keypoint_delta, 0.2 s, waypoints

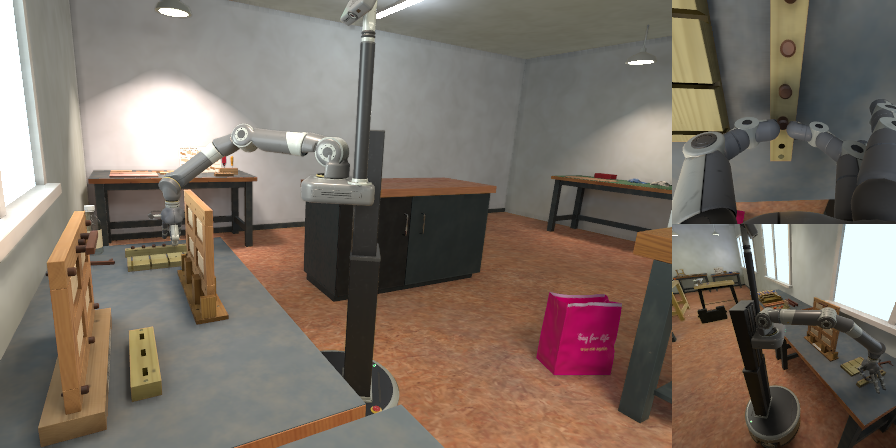R -725 524 1747, -3 100 5, -47 -5 88, 7, tips 0 -17 158, 30 111 168, 0 13 160, -30 111 168. Base. Camera 567, 1 22 97, 100 -5 0

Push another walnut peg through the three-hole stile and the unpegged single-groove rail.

R502473500495499505501500492t500506497i500487507m500490495r500487508 B500500500
